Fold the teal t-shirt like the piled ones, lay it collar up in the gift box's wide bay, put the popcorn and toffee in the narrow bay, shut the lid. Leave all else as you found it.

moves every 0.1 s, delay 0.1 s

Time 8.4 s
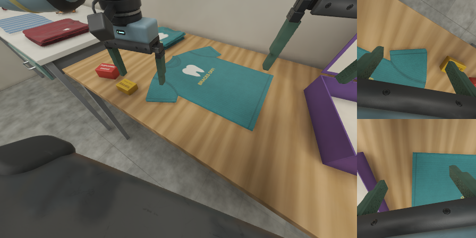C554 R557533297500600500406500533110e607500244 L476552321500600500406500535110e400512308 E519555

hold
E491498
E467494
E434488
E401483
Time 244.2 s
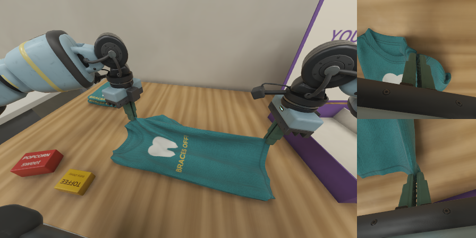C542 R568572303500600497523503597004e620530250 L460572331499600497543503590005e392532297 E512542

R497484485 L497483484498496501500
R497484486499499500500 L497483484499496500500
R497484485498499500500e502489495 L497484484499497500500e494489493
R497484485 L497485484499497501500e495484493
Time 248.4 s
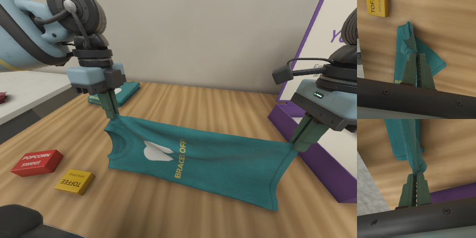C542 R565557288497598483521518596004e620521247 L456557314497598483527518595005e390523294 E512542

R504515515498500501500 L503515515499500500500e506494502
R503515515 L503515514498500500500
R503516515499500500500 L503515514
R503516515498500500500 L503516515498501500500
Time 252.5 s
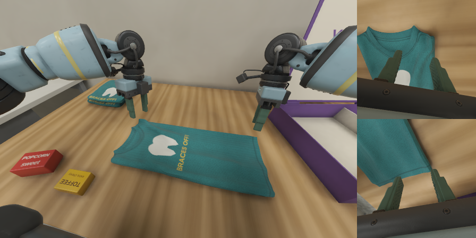C542 R565570319493595471552528581050e601523266 L466571335496599485558515580050e402525301 E512542

R484497501499517495500 L510495482505516497500
R482499501499516495500 L510499481505516499500
R480500501498516495500 L512500480506516499500
R479500501498517495503 L514500478506516499503
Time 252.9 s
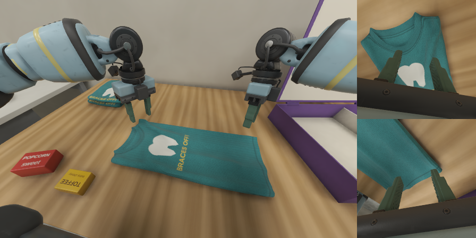C542 R557569319494595471572525565050e596521268 L470569326497600495577506564050e400525300 E512542

R478500501499516495500 L516500478506516499500
R476500500499516495500 L518500477506517499500
R475500500499516496500 L518500477506517500500
R475500501499516496500 L519500478506516500500
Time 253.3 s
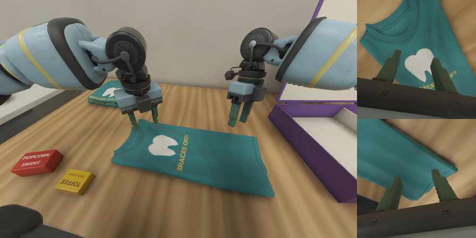C542 R547569319494595470588520544053e590520271 L477569316498600505590500543053e402523300 E512542

R474500501499516495500 L521499479506516499500
R473500500499517495503 L522499480506516499503e515491503
R472500499498517495500 L523500481506516499500
R473501498498516495500 L523500484506516500500
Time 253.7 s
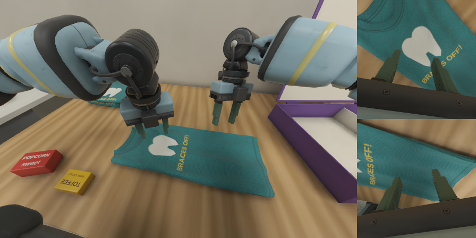C542 R535569320493595470597514520056e581519274 L486569306501599515598496519056e409520302 E512542

R471504498498516495500 L525503487507516500500
R470508497498516495500 L526506489507516501500
R470514497498515495500 L526512491507514502500
R473517497498513496500 L526517493507512502500
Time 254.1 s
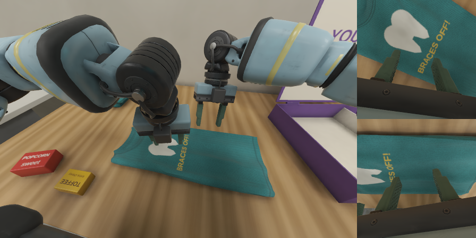C542 R522572319493595468600506496056e572520276 L497571301505597524600497495056e420519304 E512542

R477517497498511497500 L523518495506510501500
R481514498498509498500e486503502 L519515497505508501500
R487509498499506499500e489501503 L513510498504506501500
R492505499500503499500 L508506499502504500500
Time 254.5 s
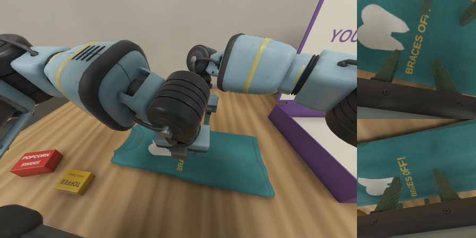C542 R514578318492594466598501481056e567522278 L505577298506595531598500481056e428521306 E512542

hold
R499501500
R500500500500500500500
hold
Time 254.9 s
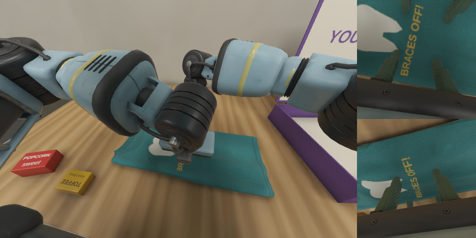C542 R512580318492594466598500478056e565523278 L507580298507594533598500478056e430522306 E512542

L500501500
R500504500 L500504500501500500500
R500509499 L501508499
R500512499 L501511499
R500512500500501500500 L500512500
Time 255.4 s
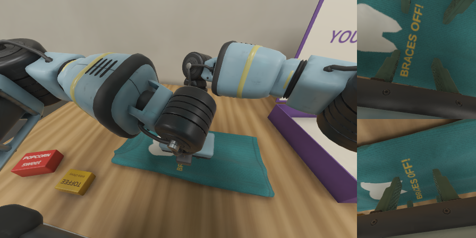C542 R512582318492594466598500478056e566524278 L507582298508594533598500478056e430524307 E512542

R500511500 L500512500
R500510500 L500510500
R501508500 L500508500
R501505500 L500505500
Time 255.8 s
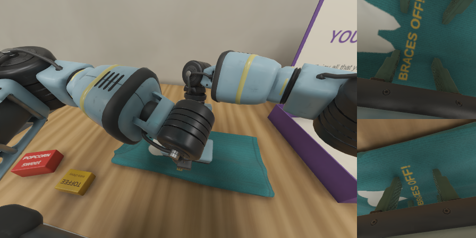C542 R511587318492594466597500478056e566526279 L507587298507594533598500478056e431526307 E512542

R500503501 L500503500
L500501500500499500497
R500500500 L500500500500499500509
L500500500500500500500
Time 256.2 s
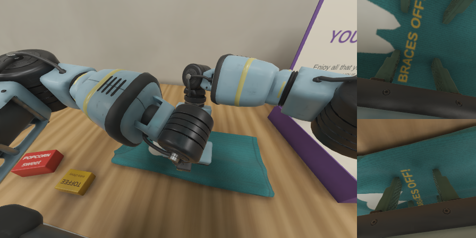C542 R512588318492594466597500478056e566527279 L507588298507594533598500479053e431527307 E512542

hold
hold
hold
R500502500 L500501501
R499504499500499500500 L499503501
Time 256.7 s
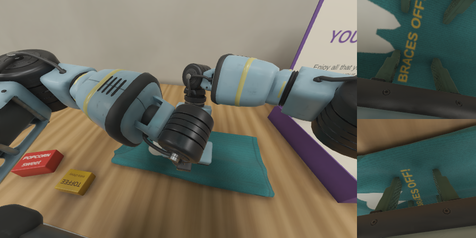C542 R512588318492594466597500478056e566527279 L507588298507594533598500478055e431527308 E512542

R499506499 L499505501
R499506499 L500505501
L500504502
hold
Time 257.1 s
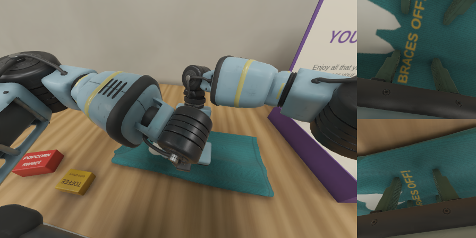C542 R511589318492594467598500478056e566527279 L507589299507594534598500478055e431528308 E512542

hold
R500504499
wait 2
R500504500500500499490 L500503501500500500490
R499504500500500499490 L500503501500500500490
